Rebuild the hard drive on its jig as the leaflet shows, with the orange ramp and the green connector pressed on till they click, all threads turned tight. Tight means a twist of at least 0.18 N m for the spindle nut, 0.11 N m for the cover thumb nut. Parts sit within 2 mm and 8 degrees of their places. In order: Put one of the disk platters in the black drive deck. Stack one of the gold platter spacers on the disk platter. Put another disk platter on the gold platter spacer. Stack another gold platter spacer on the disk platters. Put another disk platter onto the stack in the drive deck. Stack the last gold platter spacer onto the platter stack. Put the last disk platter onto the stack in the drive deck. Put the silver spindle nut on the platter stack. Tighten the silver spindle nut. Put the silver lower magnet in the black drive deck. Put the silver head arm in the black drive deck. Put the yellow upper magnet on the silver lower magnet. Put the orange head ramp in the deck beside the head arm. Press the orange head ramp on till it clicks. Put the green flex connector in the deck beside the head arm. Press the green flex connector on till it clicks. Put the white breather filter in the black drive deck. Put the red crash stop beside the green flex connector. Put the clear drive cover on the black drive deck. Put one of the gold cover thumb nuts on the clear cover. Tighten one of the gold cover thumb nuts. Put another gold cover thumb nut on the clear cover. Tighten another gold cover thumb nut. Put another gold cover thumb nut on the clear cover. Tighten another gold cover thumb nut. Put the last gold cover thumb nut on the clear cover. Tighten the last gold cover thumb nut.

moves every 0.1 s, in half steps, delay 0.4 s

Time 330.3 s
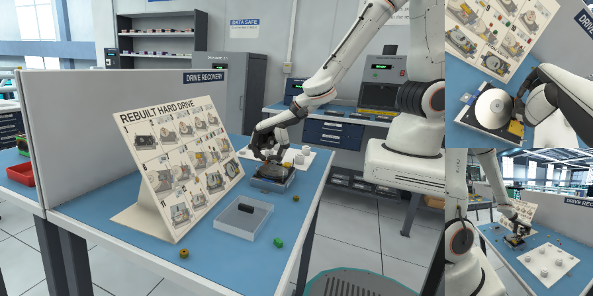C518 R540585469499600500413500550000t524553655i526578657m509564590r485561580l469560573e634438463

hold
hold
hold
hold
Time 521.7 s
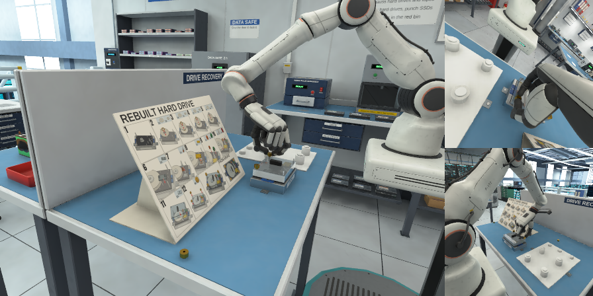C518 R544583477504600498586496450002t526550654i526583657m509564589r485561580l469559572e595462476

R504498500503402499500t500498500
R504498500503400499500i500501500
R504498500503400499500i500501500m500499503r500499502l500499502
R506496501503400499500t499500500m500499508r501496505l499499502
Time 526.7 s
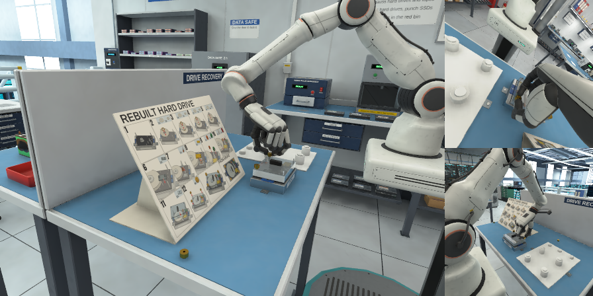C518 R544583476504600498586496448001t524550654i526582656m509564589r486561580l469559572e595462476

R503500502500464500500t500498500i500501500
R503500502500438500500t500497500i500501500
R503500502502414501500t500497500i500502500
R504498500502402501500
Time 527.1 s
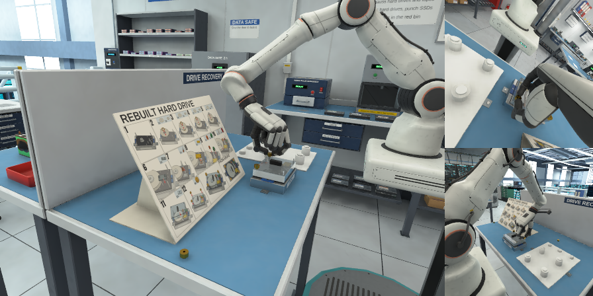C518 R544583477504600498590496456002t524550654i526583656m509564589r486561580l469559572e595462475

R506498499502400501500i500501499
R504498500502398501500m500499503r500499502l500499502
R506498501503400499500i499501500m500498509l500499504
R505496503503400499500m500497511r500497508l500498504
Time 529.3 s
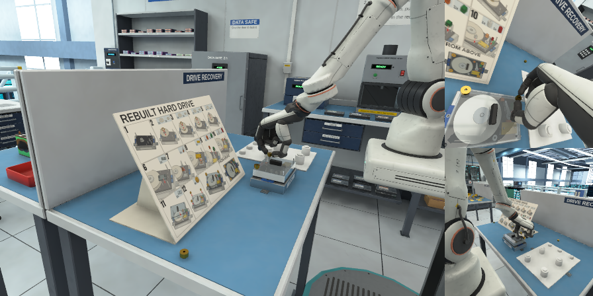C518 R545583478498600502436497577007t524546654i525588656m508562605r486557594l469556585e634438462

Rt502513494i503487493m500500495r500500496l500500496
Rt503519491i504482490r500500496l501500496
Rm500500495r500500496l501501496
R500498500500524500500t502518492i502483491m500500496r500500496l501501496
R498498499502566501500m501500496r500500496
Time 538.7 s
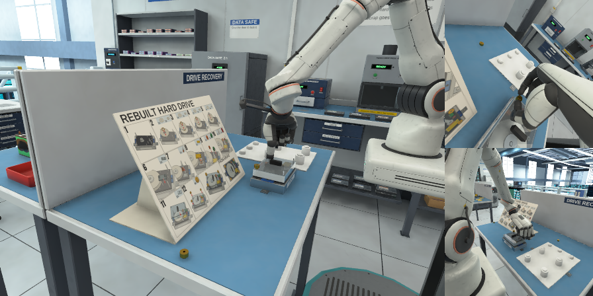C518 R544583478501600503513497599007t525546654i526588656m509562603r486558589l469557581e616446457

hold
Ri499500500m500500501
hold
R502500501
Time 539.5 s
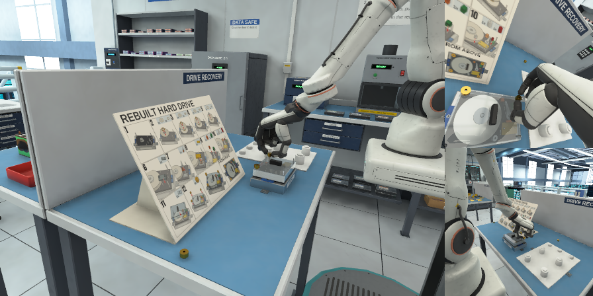C518 R545583478498600502437497577007t524546654i525588656m509562605r486557593l470555584e634438462

hold
Ri501495500
Rt500499500i500499500
Rt501506497i501493496m500500498r500500498l500500499
Rt502514493i503486492m500499495r500500496l500500496
Rt502519491i503482490r500500496l501501496
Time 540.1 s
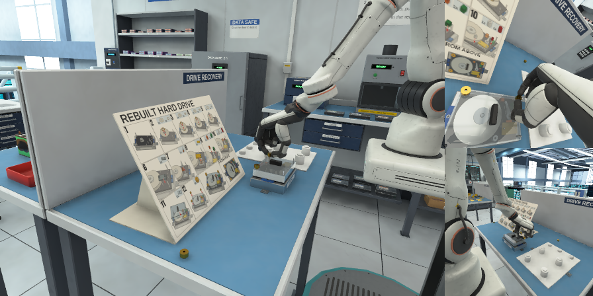C518 R545583478498600502437497577003t524549655i526585657m509562605r486557593l470555584e634438462

Rm500500495r500500496l501501496
R500498500500522500500t503519491i503483491m500500495r500500496l501501496
R500496500500566500500r500500496
R501498498500596500500m500500496r500501496l500501497
R499498497500604500500m500500496r500501496l500501497
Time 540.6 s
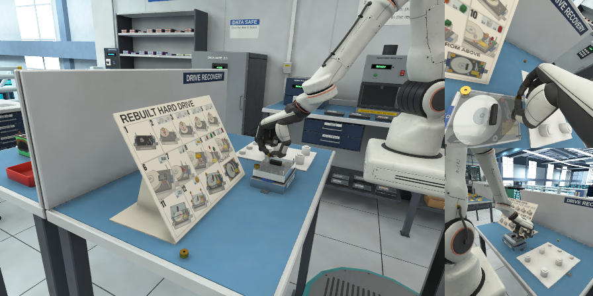C518 R545583478498600502437497577000t523550654i526582655m509561600r486557589l470556580e634438462

R499500497499606497500
R499500497499608497500t505519490m500501496r499501497l500501497
R498500499498608499500
R498500499498608499500m500501497r499502498l500501498
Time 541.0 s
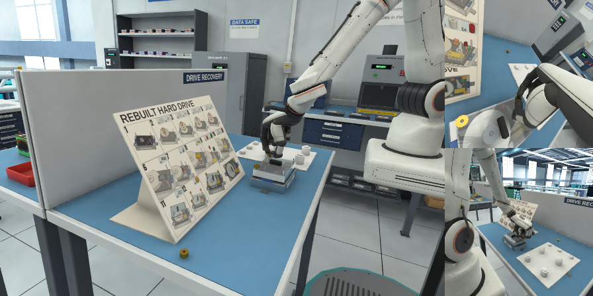C518 R545583478499600503483496598000t522550654i527581656m509561595r486558585l470557576e626441459

R497500501498604499500t505519490m500502498r500502498l500501499
R497500501497606501500
R496500502497606501500
R496500502497608501500
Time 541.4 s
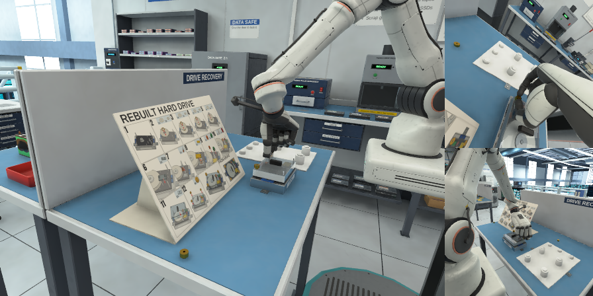C518 R545583477502600504559496581000t523550654i527582656m509562591r486559581l469559573e608451457

R497500505497606501500
R499500506497604501500
R500500504499582502500
R500498504498540503500
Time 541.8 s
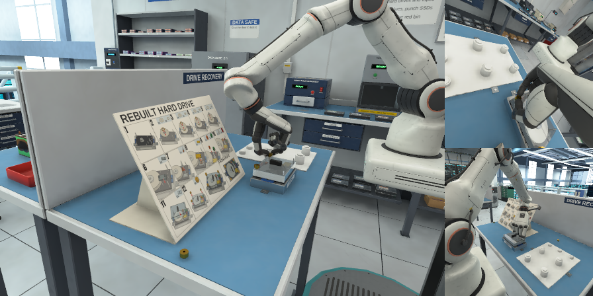C518 R544583476504600502599496513001t523550654i527582656m509564589r486560580l469559572e596460464

hold
hold
Rt505519490i502483491r499501499
hold
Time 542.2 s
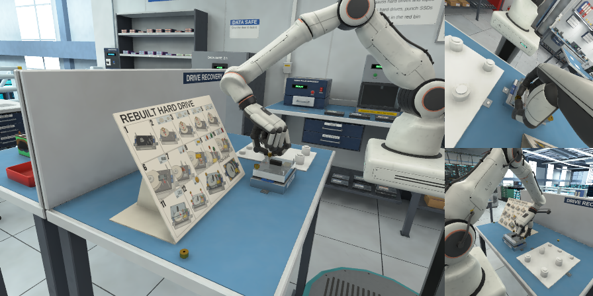C518 R544583476504600500586496450001t523550654i527582656m509564589r486560580l469559572e595463475

hold
R502498504500496500500t504515493i503487494
R502498504500490500500t501505498i501495498
R502500504500478500500t500499500i500501500
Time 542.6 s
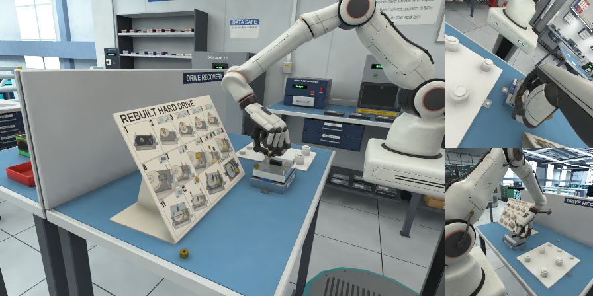C518 R544583476503600498586496448001t524550654i526582656m509564589r486561579l469560572e595462476

R502500504500464500500t500498500
R503500502500438500500t500497500i500501500
R504500500500412500500t500497500i500501500
R504500500502402501500t500497500i500502499
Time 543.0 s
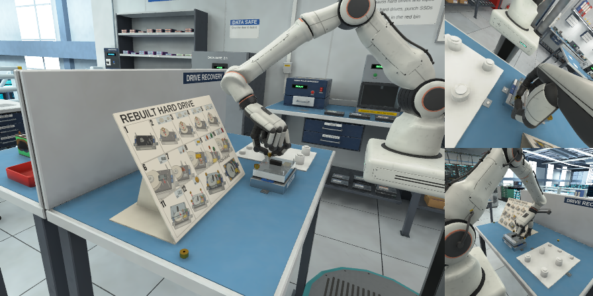C518 R544583476504600499588496453002t524550654i526583656m509564589r485561579l469560572e595462476

R504498500503400499500
R504496500503398499500
R506498501503400499500m500498506r500498505l501498504
R505498503502398501500m500497510r501498505l500498504
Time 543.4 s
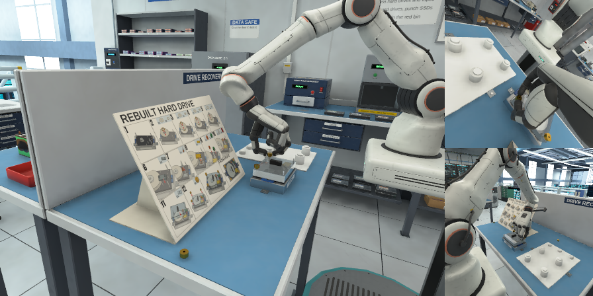C518 R544583477504600499600497502006t524547654i525586657m509564589r485561579l469560572e594462469

R503496502502400501500i499501501m500497511r501498510l500497508
R503496502502400501500m500500509r501499507l500499505
R503496502503400502500m500501506r499500505l501500504
R503496502503400502500m500500503r499500503l501500502
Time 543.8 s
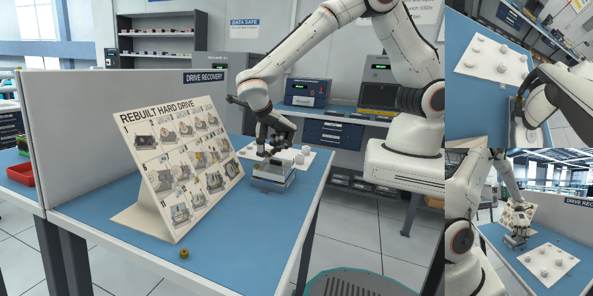C518 R545583477503600502571497570008t524545654i525587656m509563592r486559582l469558574e601456460

R503496502502402501500m500500502r499500503l501500502
R503498502502400501500l500500502
R503498502501408503500r500499502l500500502
R507498500499442502500m499501501
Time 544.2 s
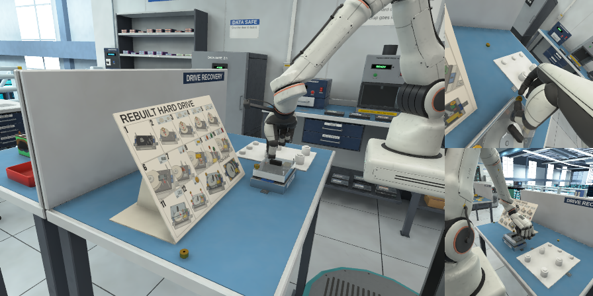C518 R544583478501600503503497600008t524545654i525588657m509562603r486558590l469557581e616446457

Rl501499501
Rl501499501
hold
R502500501
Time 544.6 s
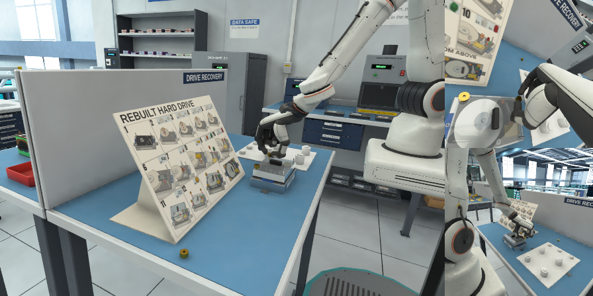C518 R544583478499600503439497579008t524545654i525588657m509561605r486558593l469556583e632439461

hold
hold
hold
Rt501505500i501495500
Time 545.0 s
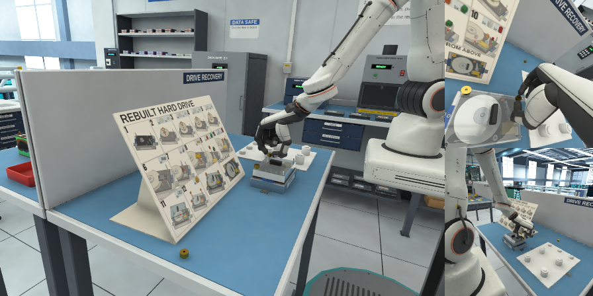C518 R545583478498600502436497577008t524545654i525588657m509562605r486557594l470555584e634438462

hold
Rt500504500i501494499
Rt500501499i500497498
Rt501508496i502490495m500500497r500501497l501500497
Rt502516492i503484491m501500495r500500496l501501496
R500498500500522500500t502518492i503482490r500500496
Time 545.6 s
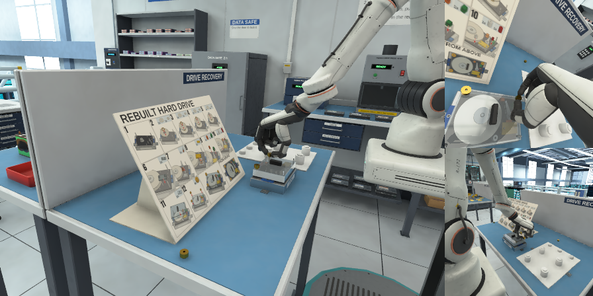C518 R545583478498600502436497577004t525548654i526585657m508562605r486557594l470555584e634438462

R500498500500566500500t502518492i503481490m500500495r500500496l501501496
R500498500500596500500t503519491m500500496r500500496
R499500497500606500500i503483491m500500496r500501496l501501497
R499500497501608498500m500500496r500501496l500501497
R499500497499606497500m500500496r500501496l500501497
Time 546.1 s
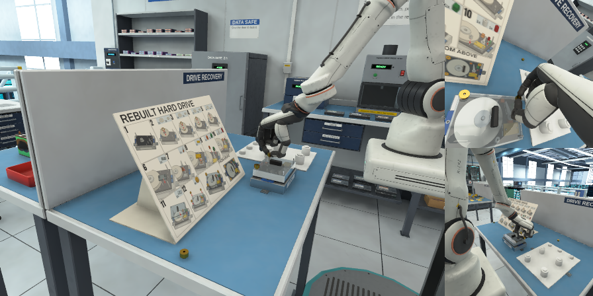C518 R545583478499600503447497585001t523550654i526582655m509562600r486557590l470556580e633438462

R498500499498606499500m500500496r500501496l500501497
R498500499498604499500m500501496r500501496l500501497
R497500501498606499500
R497500501497606501500m500502498r499502498
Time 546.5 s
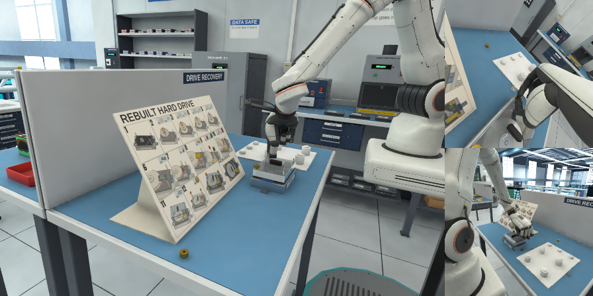C518 R545583477501600504533496594000t523550655i526581656m509562594r486558584l470558576e612448456

R497500501497608501500
R496500502497606501500
R496500502497606501500
R498500503499606502500
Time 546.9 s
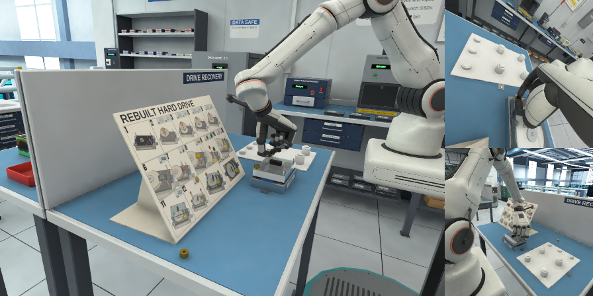C518 R545583477503600503591496542001t523550655i526581656m509563590r486559580l469559573e598459462

R498500503499582502500
R500500504496542502500
Rt505519489r500501499
hold
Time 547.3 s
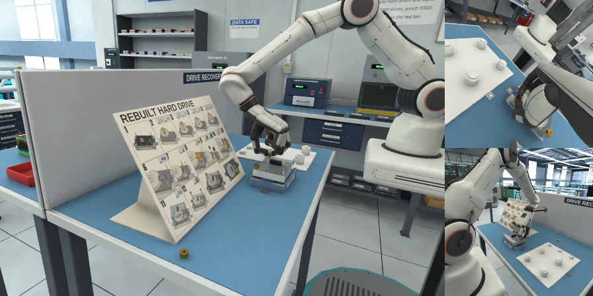C518 R544583476504600500597496475001t523550654i526582656m509564589r485560580l469559573e594463470

hold
hold
R502500504500496500500t502510495i502491496
R502500504500490500500t499500500i500499500
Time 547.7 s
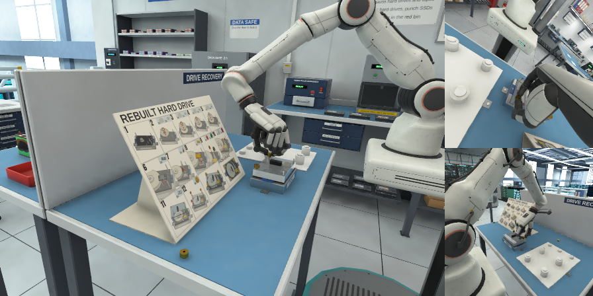C518 R544583476504600498586496448001t524550654i526582656m509564589r486560580l469559573e595462476

R502500504500478500500t500499500i500501500
R502500501502464501500t500498500i500501500
R502500501502438501500t501498500i500501499
R503500502500412500500t500497500i500502500
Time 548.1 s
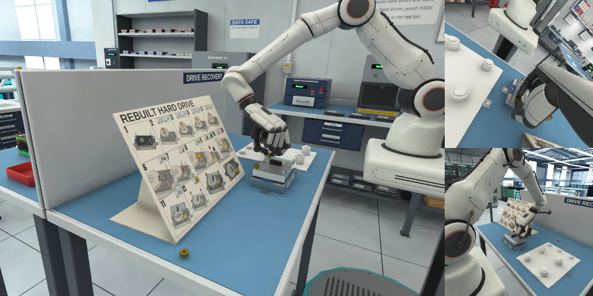C518 R544583476504600498587496450001t524550654i526582656m509564589r486561580l469559573e595462476

R504500500500402500500t500497500i500502499
R504498500503398499500t500498500
R504496500503400499500m500500501r500500501l500500501
R504496500503400499500m500499507r500499502l501497504
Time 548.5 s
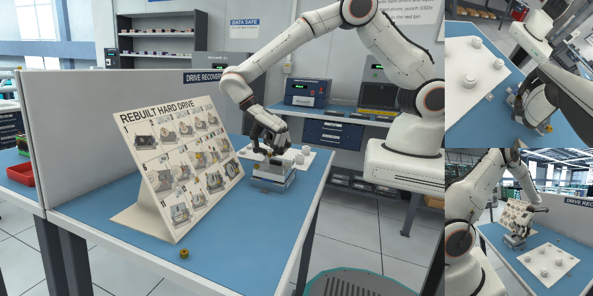C518 R544583477503600499599497484006t524548654i525585657m509564589r486561580l469559573e594463472

R505498503502400501500i499501501m500497510r500497509l501497508
R505498503502400501500m500498511r500498506l500499505
R506496501502398501500m499500508l500499503
R504496500503400502500m500500503r500498505l501500502
